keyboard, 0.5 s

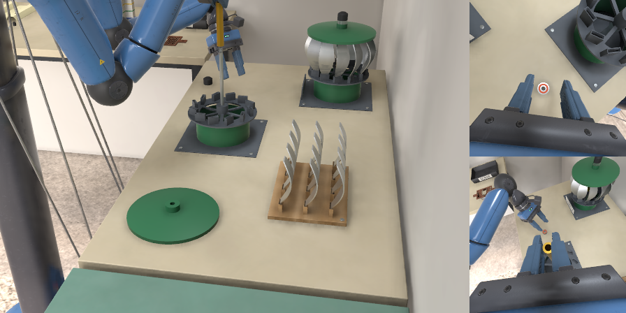R -42 376 1430, 27 64 72, 94 0 -35, 17. L -14 647 1632, 26 86 -43, -85 -1 -52, 46. Base. Camera 750, -1 50 87, 100 1 0

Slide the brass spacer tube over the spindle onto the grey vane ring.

R> f10 x17
